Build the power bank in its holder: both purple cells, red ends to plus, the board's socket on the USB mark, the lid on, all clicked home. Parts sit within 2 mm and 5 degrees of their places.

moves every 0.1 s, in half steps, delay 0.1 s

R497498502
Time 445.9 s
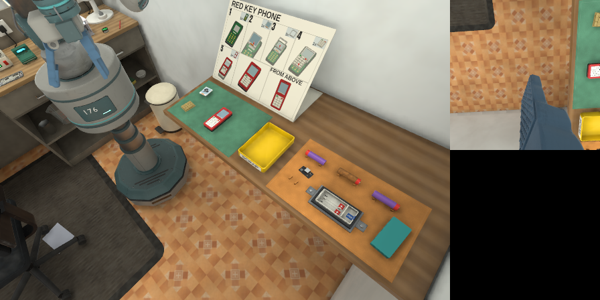C554 R418579369500600499591500541090e354489435

B502499502
B507497506
B513495511
B521492517
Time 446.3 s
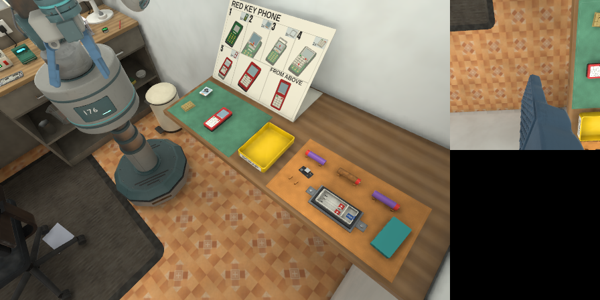C554 R420579368500600499591500543090e355489432

R499498498 B528490524
B535487530
B541485535
B547483540
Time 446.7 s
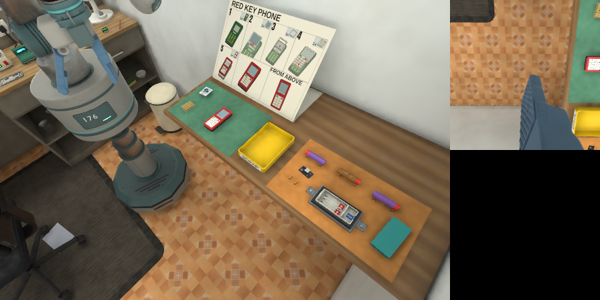C554 R429579361500600499587500549090e359489420

B552482545
B557480549
B562478552
B566477555
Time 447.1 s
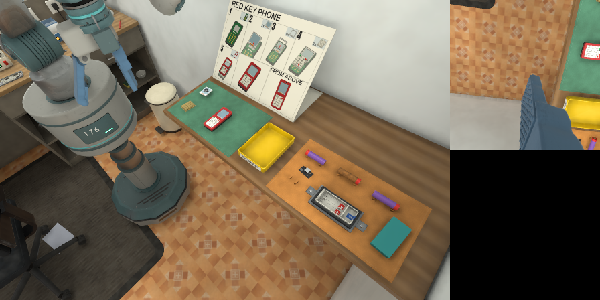C554 R445579353500600499579500561090e368489402

B569476558
B572475559
B573474562
B574474563
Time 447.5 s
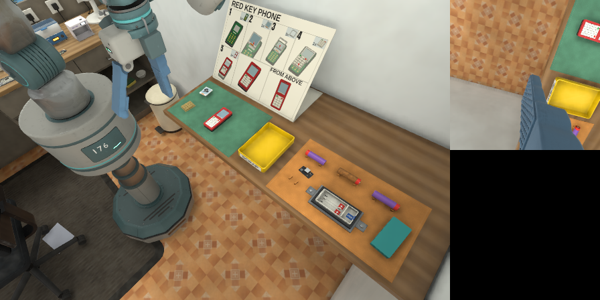C554 R467580343500600499568501573090e381488379

B574475563
B574476562
B573477561
B571477560
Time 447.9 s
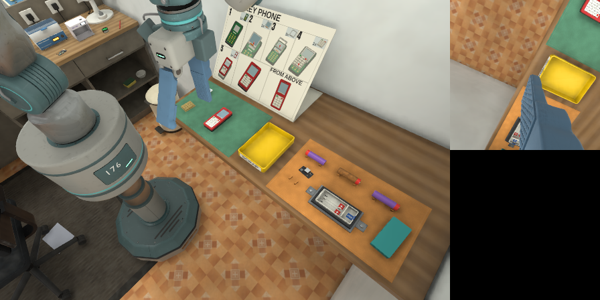C554 R489580337500600500555500584090e399488358

B568477557
B564478554
B560480551
B555481547
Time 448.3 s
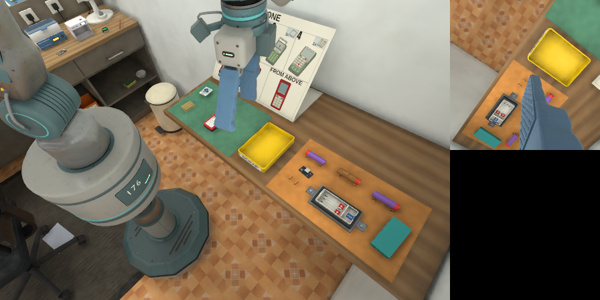C554 R510579337501600499541500591090e416488344

B550482542
B544484537
B538486532
B531489527
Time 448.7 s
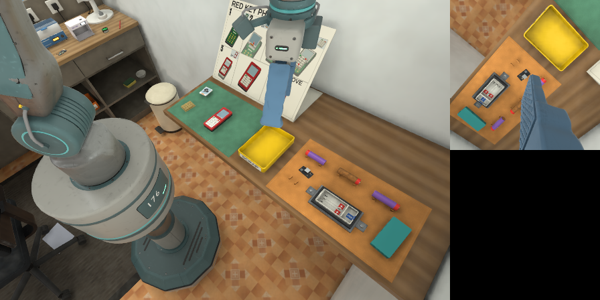C554 R525579338501600500531500595090e431488335

B525491521
B518493515
B510496509
hold
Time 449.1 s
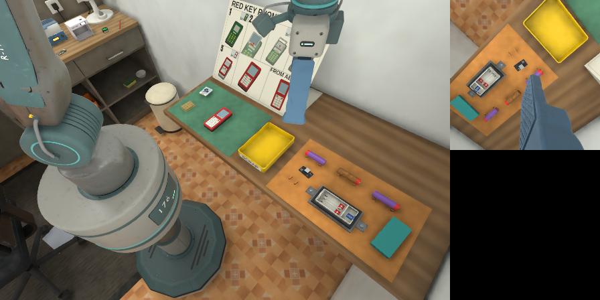C554 R530579338501600500526500596090e438488332

hold
hold
hold
hold
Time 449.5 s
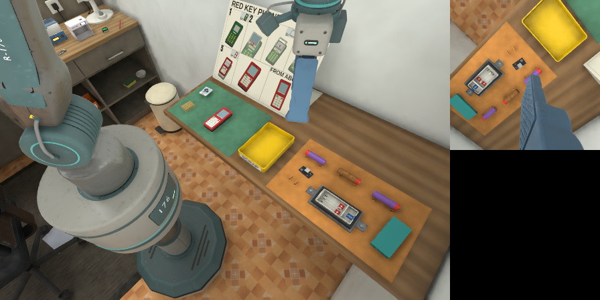C554 R531579340501600500526500597090e440489332

hold
hold
R507512500500516500488
R519530499502534499500
R534556500503558498500
